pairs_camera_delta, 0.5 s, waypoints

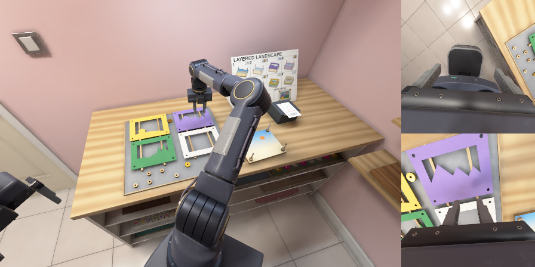R -5 -114 881, 0 67 74, 99 -9 9, 34. L -362 191 366, 0 67 74, 43 -67 61, 110. Base. Head -64 48. Camera 691, 0 -67 -74

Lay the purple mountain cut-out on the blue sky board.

R: position x=-108 y=-28 z=+39 rotation rx=+0.1 ry=-4.7 rz=-5.4 | L: position x=+0 y=+0 z=+0 | base forward=+0 left=+0 turn_left=+0.0 | head pan=+0.1 tilt=+0.0
